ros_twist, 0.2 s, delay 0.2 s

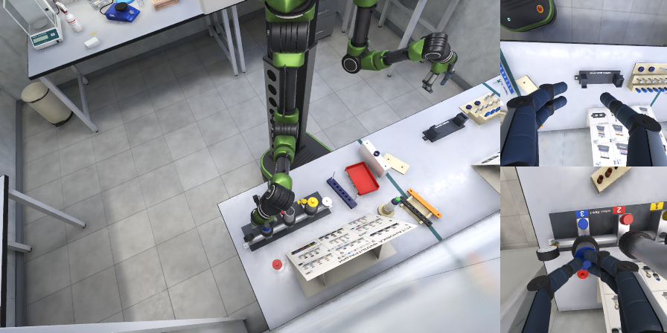R 358 -627 164, -1 2 -100, 30 95 1, 4, tips 0 -10 145, 12 9 147, -12 13 146. L 447 323 271, 20 6 -98, 34 93 12, 48, tips 0 33 145, 12 -32 147, -12 -32 146. Base. Camera 626 -796 1218, -42 25 -87, 66 74 -10

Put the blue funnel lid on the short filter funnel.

right_twist: {linear: {x: 0.001, y: -0.002, z: 0.004}, angular: {x: 0.00, y: 0.00, z: 0.02}}
right_gripper: {position: 0.012}
right_thumb: {thumb_x: 0.000, thumb_y: -0.015, thumb_z: 0.001}
right_index: {index_x: 0.000, index_y: 0.017, index_z: 0.000}
right_middle: {middle_x: 0.000, middle_y: 0.019, middle_z: 0.001}
left_twist: {linear: {x: 0.000, y: 0.000, z: 0.000}, angular: {x: 0.00, y: 0.00, z: 0.00}}
left_gripper: {position: 0.048}
left_thumb: {thumb_x: 0.000, thumb_y: 0.000, thumb_z: 0.000}
left_index: {index_x: 0.000, index_y: 0.000, index_z: 0.000}
left_middle: {middle_x: 0.000, middle_y: 0.000, middle_z: 0.000}
cmd_vel: {linear: {x: 0.000, y: 0.000}, angular: {z: 0.00}}
